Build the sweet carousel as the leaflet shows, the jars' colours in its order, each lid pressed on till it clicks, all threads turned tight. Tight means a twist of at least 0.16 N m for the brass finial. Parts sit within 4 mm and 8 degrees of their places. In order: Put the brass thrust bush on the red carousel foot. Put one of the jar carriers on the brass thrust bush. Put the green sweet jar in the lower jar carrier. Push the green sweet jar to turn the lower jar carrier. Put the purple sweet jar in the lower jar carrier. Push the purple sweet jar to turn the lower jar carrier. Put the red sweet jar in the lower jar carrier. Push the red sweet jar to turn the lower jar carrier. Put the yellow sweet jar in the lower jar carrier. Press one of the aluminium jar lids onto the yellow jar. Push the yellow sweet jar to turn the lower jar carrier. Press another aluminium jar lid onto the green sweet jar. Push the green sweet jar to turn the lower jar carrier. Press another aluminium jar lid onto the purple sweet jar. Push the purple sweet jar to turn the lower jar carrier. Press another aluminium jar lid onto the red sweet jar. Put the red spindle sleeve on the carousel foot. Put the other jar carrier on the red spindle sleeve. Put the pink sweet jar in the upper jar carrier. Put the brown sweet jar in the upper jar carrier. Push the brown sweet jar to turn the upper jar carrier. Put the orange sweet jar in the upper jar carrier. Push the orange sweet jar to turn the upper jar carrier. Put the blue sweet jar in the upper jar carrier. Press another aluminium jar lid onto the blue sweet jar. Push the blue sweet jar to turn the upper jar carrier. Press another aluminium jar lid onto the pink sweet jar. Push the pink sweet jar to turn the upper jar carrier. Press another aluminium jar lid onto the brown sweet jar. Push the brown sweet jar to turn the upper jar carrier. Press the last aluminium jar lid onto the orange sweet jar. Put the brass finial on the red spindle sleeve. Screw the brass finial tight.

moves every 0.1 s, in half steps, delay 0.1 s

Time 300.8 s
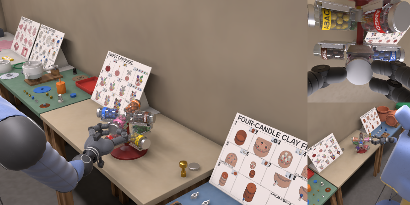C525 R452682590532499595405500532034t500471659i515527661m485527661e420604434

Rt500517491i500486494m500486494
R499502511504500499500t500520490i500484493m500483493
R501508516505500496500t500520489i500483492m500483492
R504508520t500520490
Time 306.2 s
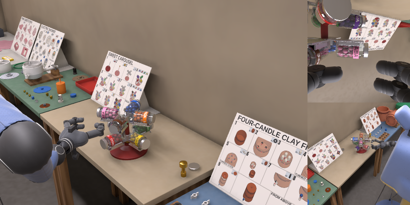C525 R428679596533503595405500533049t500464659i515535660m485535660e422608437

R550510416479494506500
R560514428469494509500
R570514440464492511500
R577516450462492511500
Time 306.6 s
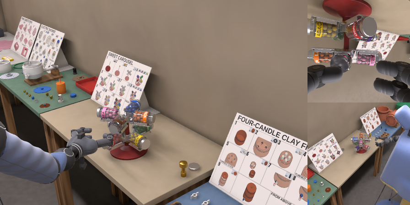C525 R439683580528520594404500529049t500464659i515535660m485535660e405593420

R587516462460492512500
R590518473459492510500
R593516483459492510500
R593516491459492510500
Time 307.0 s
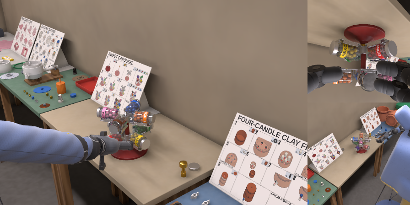C525 R458688572521547586403500523049t500464659i515535660m485535660e397587416

R593514497459492508500
R593514504459494508500
R592516508459494508500
R593516512458492506500
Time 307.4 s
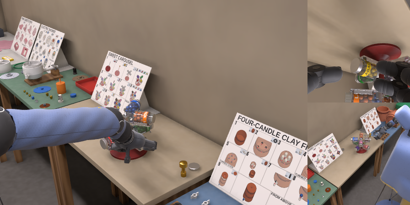C525 R478692570513570571402499518049t500464659i515535660m485535660e409590423

R592516516458492506500e606522596
R592516521457492504500e610512611
R594514522456492505500e610510626
R593516525456492505500e608508639
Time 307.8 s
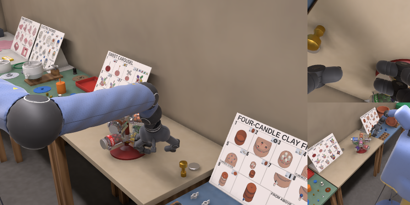C525 R499697572506587549401499512049t500464659i515535660m485535660e429595441

R589518526457494502500e602504647
R586518529458494500500e594496654
R581518528461492501500e588486662
R579520527461492501500e574486666
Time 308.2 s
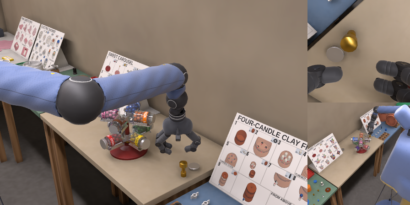C525 R520702577500598521400498507049t500464659i515535660m485535660e453594477

R568518524464494498500e558486652
R549514519472496498500e542478625
R528508510482496497500e525484582
Re512494540
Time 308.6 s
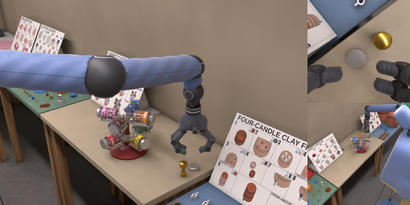C525 R531705580499600503400498504049t500464659i515535660m485535660e460590498

R498500501
hold
hold
hold
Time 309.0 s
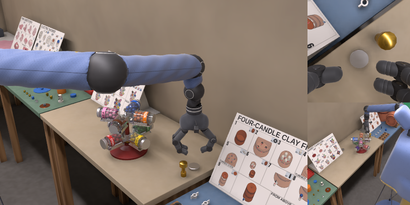C525 R531706580500600501400500503049t500464659i515535660m485535660e461589502

R499512502
R498528501
R498548501498500501500e507506531
R496560501e508510533
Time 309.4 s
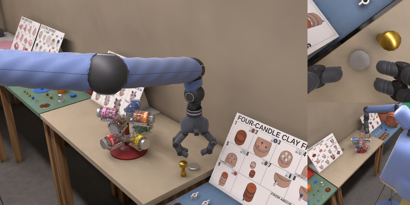C525 R532710580500600501400500503049t500464659i515535660m485535660e462590503

R497558503499500498500
R496548499
R498530501499500498500
R498512501
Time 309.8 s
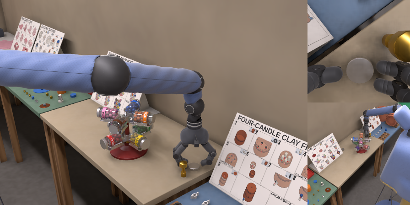C525 R532722580500600500400500504049t500464659i515535660m485535660e462593507

R496502501
hold
hold
Rt500504500i500495500m500496500
Rm500495500
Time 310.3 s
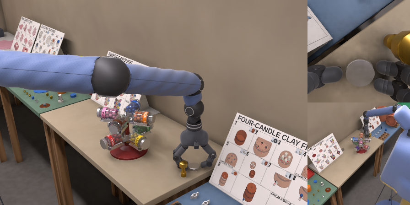C525 R532724580500600500400500503049t500464659i515535660m485535660e462594508

Rm500495500
Rt500506500i500495500m500495500
Ri500495500m500495500
Rt500500499i500495500m500499500
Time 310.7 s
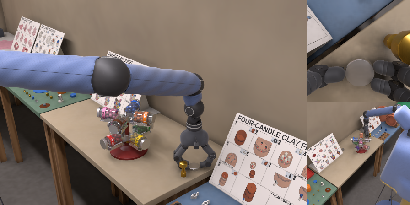C525 R532724581500600500400500503037t500470660i515529661m485529661e462594507

Rt500501498i500498499m500498499
Rt500504497i500497498m500497498
Rt500506498m500496498
Rt500503499i500499499m500498499
hold
hold
Rt500503499i500497499m500497499
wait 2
R496490501
R496478501
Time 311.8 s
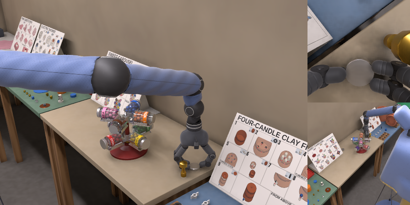C525 R532724580500600500400500503036t500470658i515528660m485528660e462594507

R492452500
R485428500t500504499m500497499
R473406500i500497499m500496499
R462396497t500505499i500496499e492454467
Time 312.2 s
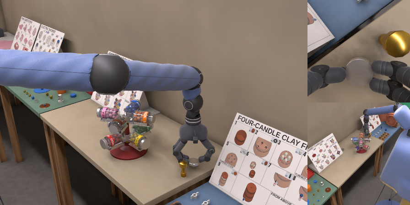C525 R530715581500600500400500503036t500470658i515528660m485528660e462590504

R453394497504502501500m500495498e486456454
R449398496511502501500t500506498i500495499e479462437
R446410493521504502500t500507497i500495498m500494498e469464415
R446418493532506501500e455474392
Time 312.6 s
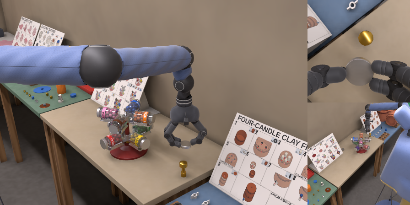C525 R522694580501600504400501504036t500470659i515528660m485528660e458581492

R446426493537506499500
R444434494539506499500
R444440494539506499500
R442444494541506498500
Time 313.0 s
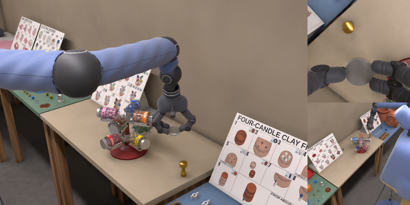C525 R511678579504596527400501509036t500470659i515528660m485528660e447578467

R436448494541506498500
R431452493541506496500
R427458493543506496500
R423466494543506496500
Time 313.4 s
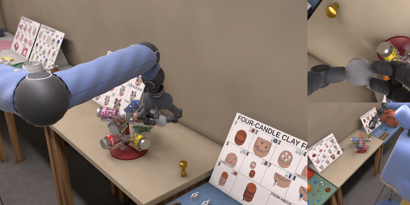C525 R498667578508585552401501514036t500470659i515528660m485528660e431584443

R421478492542506494500
R419488495542504494500
R415502494542504494500
R415512496541506492500
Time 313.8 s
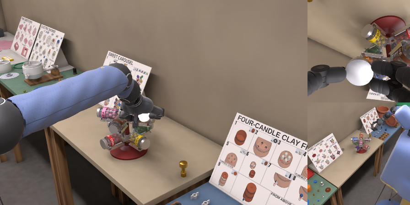C525 R480662577515564575402500519036t500470659i515528660m485528660e405590421

R419524495541506492500e414512448
R421532494541506492500
R426540497543506489500
R430548498541506490500
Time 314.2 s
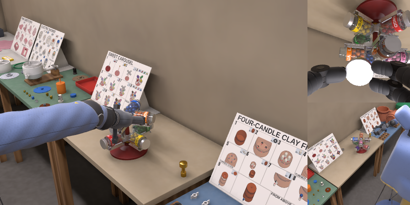C525 R466666577521544588403500523036t500470659i515528660m485528660e393591413

R437552498539506491500
R443554498536508489500
R454546501531506491500
R468536503523504493500
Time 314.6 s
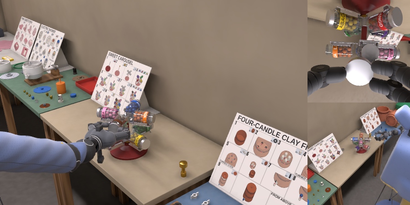C525 R453676577527518595404500527035t500470659i515528660m485527660e397592415

R480520502513502496500
R490508501
hold
hold
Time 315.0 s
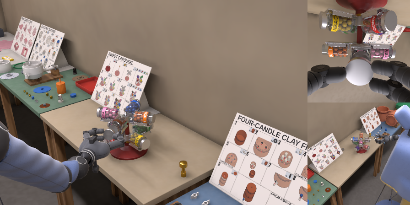C525 R449680577529507595404499529036t500470659i515528660m485527660e405595421

R498498509496502501500
R501496518490504503500t500511495i500492497m500491496
R503494532483504505500t500514493i500490496m500488495
R503494539479504506500t500515493i500489496
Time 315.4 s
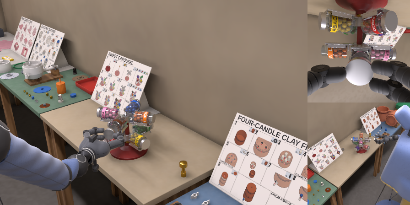C525 R449681579530510595405499530035t500470659i515528660m485527660e406595421

R502494535481504506500
R503494524485502505500
R501496518
R503496516496500499500
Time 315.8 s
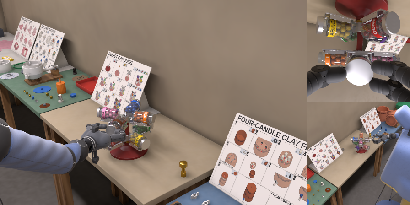C525 R450681586532523592406500533035t500470659i515528660m485528660e406594422

R502502512
R500504506502500499500
R499506502506500498500
R499508502510500497500
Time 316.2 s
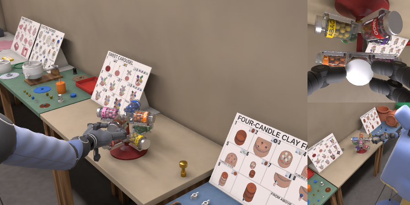C525 R451681588532524592405500533035t500470659i515527660m485528660e409594423

R498508507519500492500e531520528
R499506511526500490500e545534539
R500502513530500489500e549544546
R500498515530502489500e545552545
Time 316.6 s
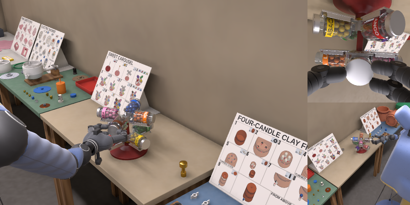C525 R452682590532511594405500532035t500470659i515527660m485528660e417600430

R499500511519502492500e528538529
R498498507
hold
hold
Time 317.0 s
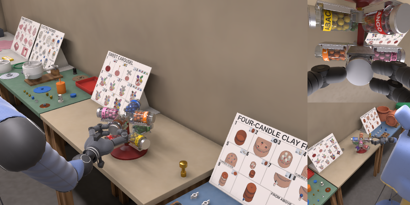C525 R452682590533500594406500533035t500470659i515528660m485528660e420604433

hold
R499504511504500499500t500517492i500487495m500486494
R500508515506500498500t500520490i500484493m500483492
R501508518506498498500
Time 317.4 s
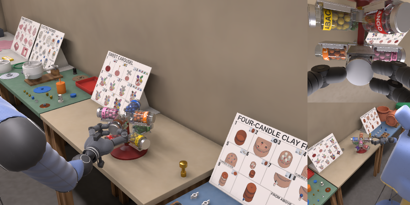C525 R452683591533498594406500533035t500470659i515528660m485528660e421605434

R504504520i500483492
R502504520
hold
hold
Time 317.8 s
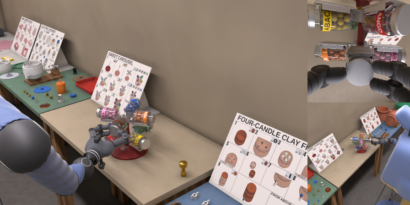C525 R452684591533496594406500533036t500470658i515528660m485528660e422607436

hold
R501496510496500501500
R499488502492500502500t500515494i500487495m500487495
R497488503492498502500t500505498i500495499m500495499
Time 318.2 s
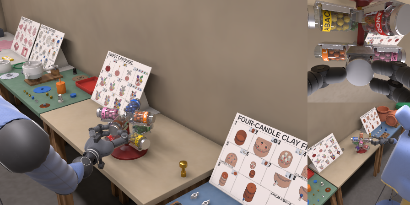C525 R452683591534498594406500534036t500470658i515528660m485528660e421605435

R497492503t500499500i500501500m500501500
Rt500498500i500502500m500502500
Rt500496500i500504500m500504500
Rt500495501i500505500m500505500
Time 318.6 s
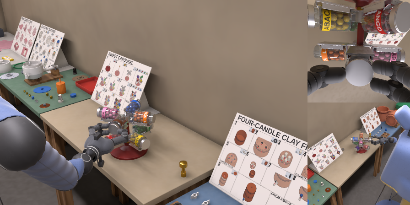C525 R452682591533500594406500533039t500468658i515530661m485530660e420604434

Rt500495502i500506501m500506501
hold
hold
R495496506
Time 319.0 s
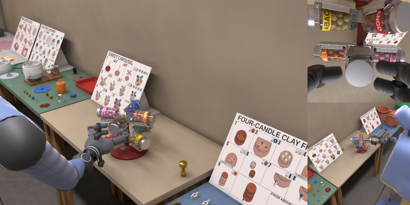C525 R452682591533500594406500533049t500464660i515535661m485535661e420604434

R492496515
R480498523498500501500
R464498527496500501500
R447498532496500501500
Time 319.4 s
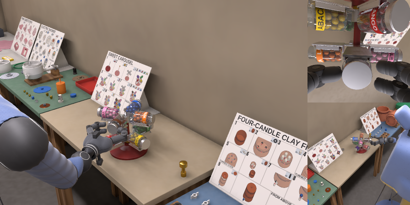C525 R449682595533502594406500533050t500463660i515535662m485536661e421605435

R435496540
R432498552e529530535
R435498561e538538549
R444498571e542542556
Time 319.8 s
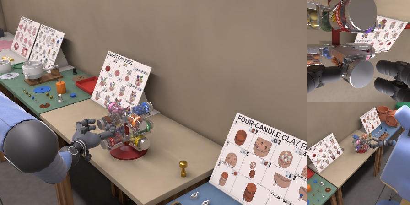C525 R437682604533503594406500533050t500463660i515536662m485536661e425609440

R456498576e542546563
R468496576
R481498570
R490498551
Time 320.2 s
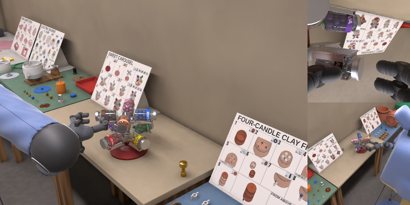C525 R429682619533502594406500533050t500463660i515536662m485536661e434619453

R495496531
hold
R497496503
hold
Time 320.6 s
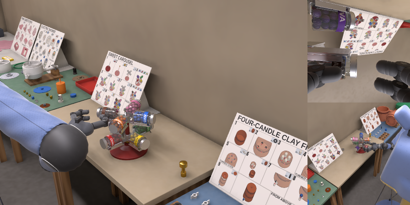C525 R429682625533502594406500533050t500463660i515536662m485536661e437623459

hold
R497486490i500499499m500499499
R496468480
R508444485
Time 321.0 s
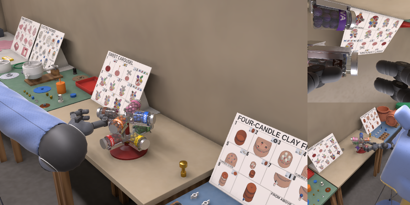C525 R429681623533502594406500533050t500463660i515535661m485535661e437623458

R523426499498500499500e487446464
R539426526494498500500t500500499e501440481
R548436548490494503500e507446494
R548458555483488505500e500454487
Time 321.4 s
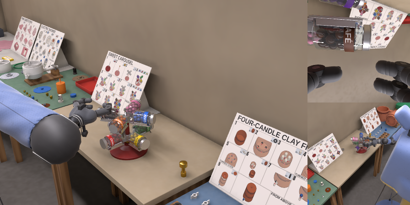C525 R435667626532505595405500532049t500463659i515535661m485535660e435613453

R541472548473484508500e492458481
R535484540467482510500e496460487
R530490537465482508500
R530496537462482507500
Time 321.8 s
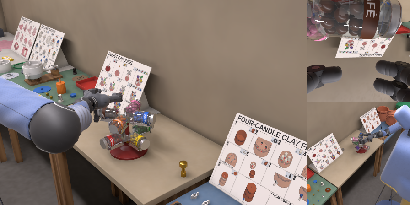C525 R443663636521523595402500522049t500463659i515535661m485535660e436605452

R530498537462480505500
R530504537462480505500
R528506538462482505500
R526508538461482503500
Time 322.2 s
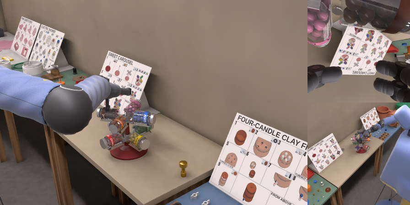C525 R450664643507547588400501508049t500463659i515535661m485535660e443597460

R526510538461482501500
R523514537462482499500
R522516537462480497500e548452607
R522520537462480497500e546446618
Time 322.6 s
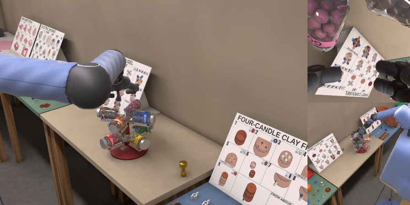C525 R455668651496568573400500494049t500463659i515535661m485535660e453589478

R522520537463482496500
R519522536463482494500
R517524535462482492500
R517526535464482490500
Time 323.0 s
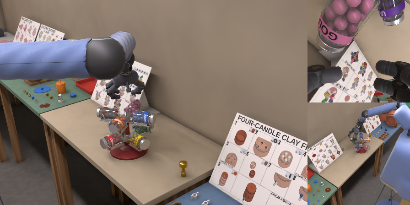C525 R460673658490584552402500480049t500463659i515535661m485535660e461579503

R517528535464482490500
R517528535463482488500
R515532535465480487500e500462648
R515534535467480487500
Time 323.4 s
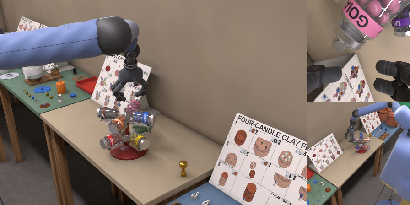C525 R465680664490595528405500468049t500463659i515535661m485535660e464571530

R517536535466482485500
R520548540468484484500
R525562549473484487500
R531576554483490491500
